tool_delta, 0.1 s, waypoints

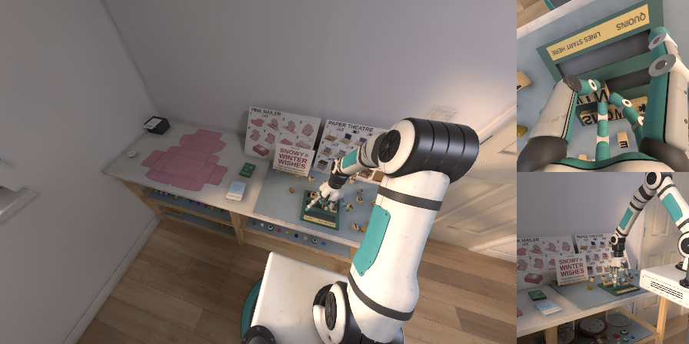R 335 780 411, -2 99 -13, 1 13 99, 25, tips 0 -20 146, 95 -31 142, 11 15 146, -13 18 147, -99 -32 141. Base. Camera 828, 0 78 62, 100 0 0

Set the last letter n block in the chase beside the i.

R499499504488496500485t500503499i500500500m499500500r503495497l496499497 B500501500
